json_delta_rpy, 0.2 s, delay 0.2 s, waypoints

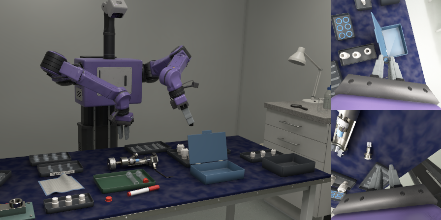R 330 -36 107, -15 16 -98, -73 -68 0, 20. L 632 139 237, 22 40 -89, 87 -50 0, 18. Base. Camera 1860 -752 581, -83 52 -20, 52 85 4

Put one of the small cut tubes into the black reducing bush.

{"right": {"position": {"x": -5.0, "y": 103.9, "z": -11.6}, "rotation": {"roll": -5.1, "pitch": -6.5, "yaw": 28.5}}, "left": {"position": {"x": -0.4, "y": 0.3, "z": 0.2}, "rotation": {"roll": -0.4, "pitch": 0.5, "yaw": 0.3}, "grip": 0.07}, "base": {"forward": 0.1, "left": 0.0, "turn_left": 0.0}}
